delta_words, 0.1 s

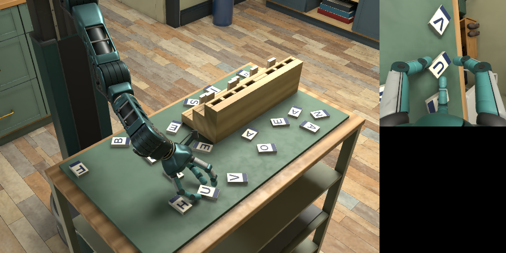R 41 884 815, 67 71 -22, 7 -35 -93, 51, tips 0 -34 152, 29 17 153, -29 17 152. Base. Camera 1776, 0 63 78, 100 0 0

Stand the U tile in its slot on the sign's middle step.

R right 1 tipaway 0 close 6t500506500i495497500m504498500 B500500500
